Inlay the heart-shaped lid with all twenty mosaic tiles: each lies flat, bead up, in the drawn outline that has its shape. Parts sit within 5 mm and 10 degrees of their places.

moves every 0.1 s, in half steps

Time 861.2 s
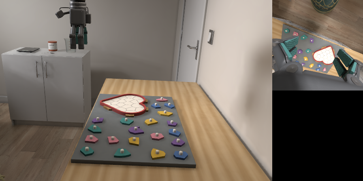C520 R442544498500600500493500600112e374428418

hold
B501500504
B504500516
B508500530
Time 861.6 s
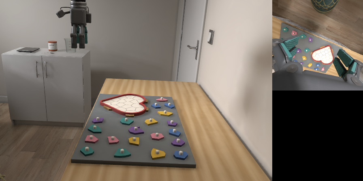C520 R442544503501600500490500599112e376428420

R501502506 B512500544
R501502506 B515501556
B517501564
B518501568
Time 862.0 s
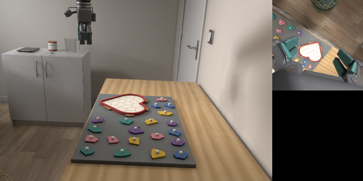C520 R442544533500600500472500596112e390428437

R499500502 B519501570
B518501568
B517501562
B515501554
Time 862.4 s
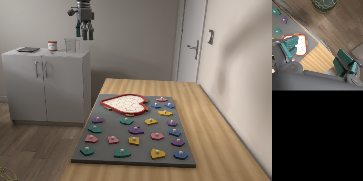C520 R435544565500600500454500589112e404428461

B511501543
B507500528
B504500512
R502498494
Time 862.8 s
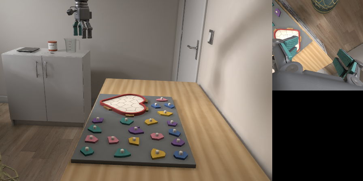C520 R431544575500600500447500585112e408428472

hold
hold
hold
R505504489500500500460
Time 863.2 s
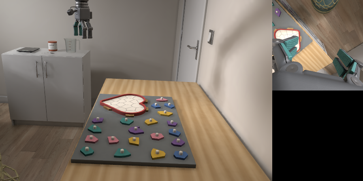C520 R431544575500600500447500585112e408428472

R513512473500500500460
R522522450500500500460
R531530430500500500460
R538540408500502500463e525502435
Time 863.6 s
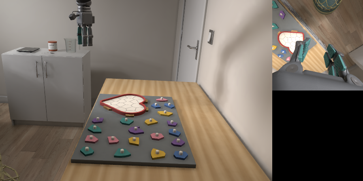C520 R437550562500600500448500585043e410428465

R546546394e530506427
R549550386e529508426
R549552386e525510428
R547552390e523512431
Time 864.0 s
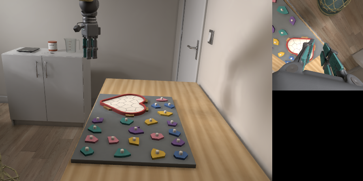C520 R447562537500600501448499586030e417430448

R549554386e523514431
R551554388e521516433
R547552393498502499500e521518437
R546552394
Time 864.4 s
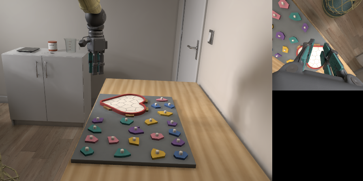C520 R458574512500600501449499586030e423434432

R545552396
R544552398e518526445
R545552400498502499500e519528444
R544552405e518528450
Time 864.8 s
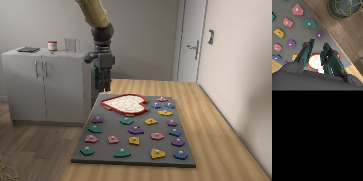C520 R468586489500600501449499586030e427440418

R543554407e519530452
R541554410e519530455
R539552413e517530459
R538550418
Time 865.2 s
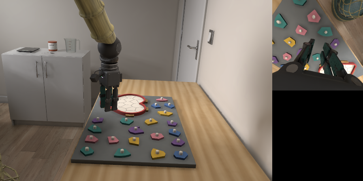C520 R476598469500600501449499586030e431447406

R534548424498502499500
R530546434
R527540446e515528476
R520532461
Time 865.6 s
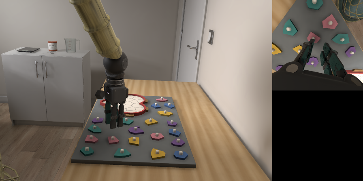C520 R482608455499600500450499587030e435455399

R512526470
R508518479
R505512489
R503508495
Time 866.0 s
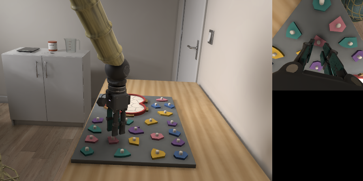C520 R484612451500600500450500587030e437457397

hold
hold
R501498503
hold
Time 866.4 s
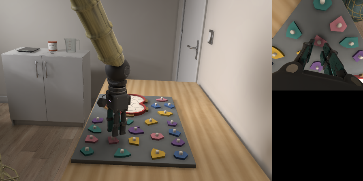C520 R484612451500600500450500587030e437458397

R499500502
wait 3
R499498502
hold
hold
R499508502
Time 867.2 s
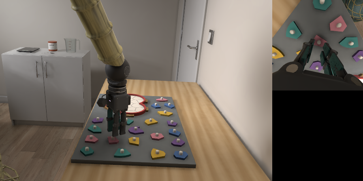C520 R484612451500600500450500587030e437457398

R499516502
R498520499
R498518499
R499514502
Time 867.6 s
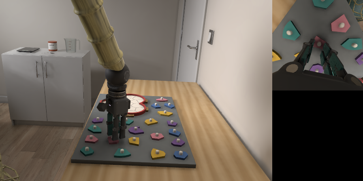C520 R484617451500600500450500587030e440459400

R499510502500500500492e508508498
R499506502
R499504502
hold
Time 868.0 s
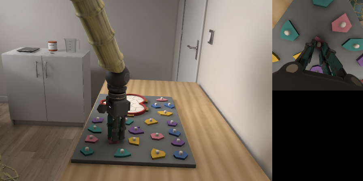C520 R484618451500600500450500587022e441460400

R499498502500500500478
hold
hold
R500500500
R500498500
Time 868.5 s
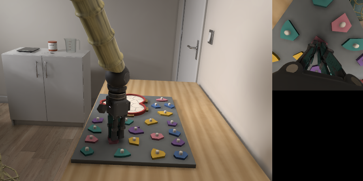C520 R484618451500600500450500587012e441460400

R500486500
R499472502
R497468512500504500500
R496470528500508500500
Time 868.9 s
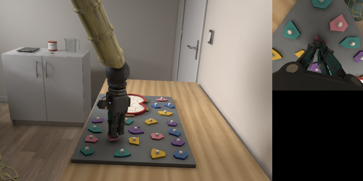C520 R484614452500600500451500587012e439458399

R498476551500514500500e500482538
R498480570500522500500e507482559
R496484592500528500500e513480584
R492486609500532500500e515480602
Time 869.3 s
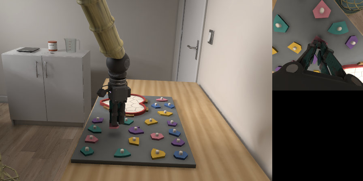C520 R484609467500600500466500594012e440453413

R494490617500536500500e513486613
R495494623501538498500e509492615
R495498623503538499500e506496613
R495500623502538501500e503500614
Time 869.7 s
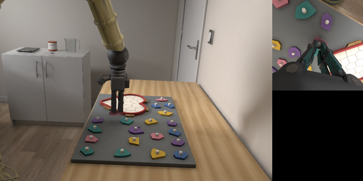C520 R483608491500600499490501599012e442450440

R494500624502538501500e499504613
R494500624503536499500e495508608
R496500621501536498500e491510603
R495502615500536500500
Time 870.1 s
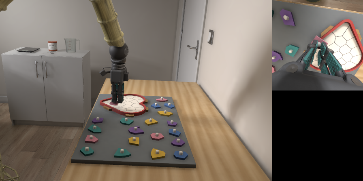C520 R482608521500600499522501597012e441452465

R496502607502532501500
R497502593503528499500
R497506579501524498500
R498510563501520498500
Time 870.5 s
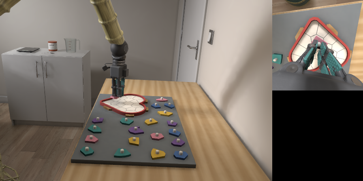C520 R481609543500600499543501590012e438456484

R499510547501514498500e497516534
R499510531500510500500e503514521
R499508516502506501500e500508514
R501506510e499504509
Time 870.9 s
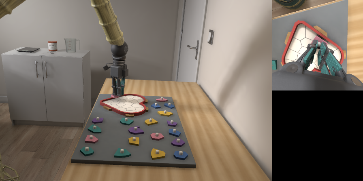C520 R481611550500600500551500586012e437459490

R500504504e501504503
R499504502e502502501
R499502497500502500500e503502499
Re501500498
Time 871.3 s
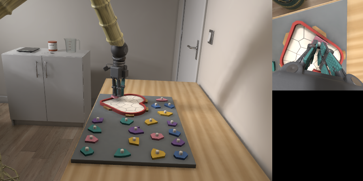C520 R481612551500600500552500586012e438459491

hold
hold
R500506500
R501510498
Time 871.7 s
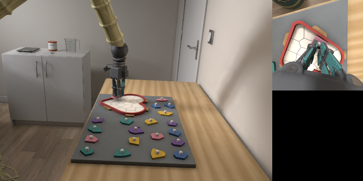C520 R481613551500600500552500586012e438460491

R501510498
R500506500
R500504500
R500504500
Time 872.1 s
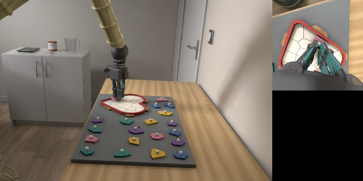C520 R481615550500600500552500586012e439461491

R500504500
R499504502
hold
hold
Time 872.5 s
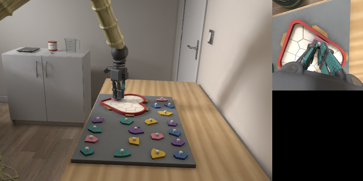C520 R481615551500600500552500586012e439461492

hold
R498504503
R497506505
R498506503
R499502502501500498510
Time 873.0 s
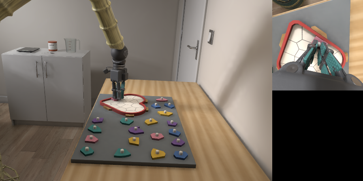C520 R481616551500600500552500586012e439462493

R500502500501500498506
hold
hold
R500496500
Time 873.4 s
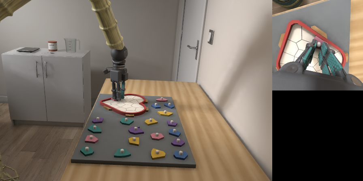C520 R481617551500600500552500586018e439462493

R498484499
R498472499500500500512
R502472489
R507476474
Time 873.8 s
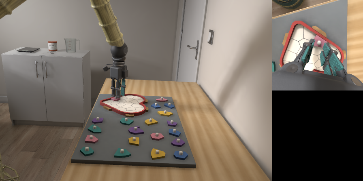C520 R481612550501600500552499586030e437459491

R512482448e506482457
R518484424e510480440
R522490402e513482428
R527494387e516484420
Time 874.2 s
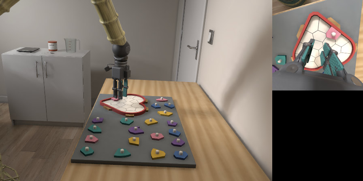C520 R484609534500600501552499586030e439454478

R530496379e516486415
R529498376e514488412
R529498374e510492409
R531500373e509494408
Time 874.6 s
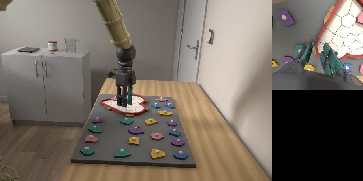C520 R491608506500600501552499586030e442452457

R531500373e507498407
R530500372e504500408
R529500376e500502410
R528500378e499506412
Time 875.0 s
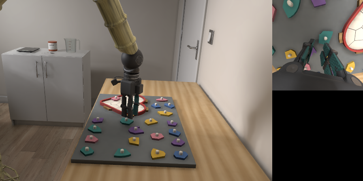C520 R498608478500600501552499586030e443452436

R526502389e497508420
R524504404e497510434
R520512420e502514449
R517518437e505516463
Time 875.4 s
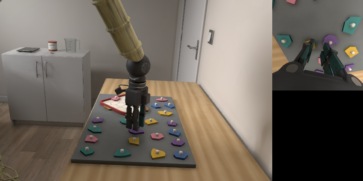C520 R503610456500600501552499586030e443455419

R512518455498498499500e507514478
R507516467e507512485
R503510481e504508493
R501506491e504506498
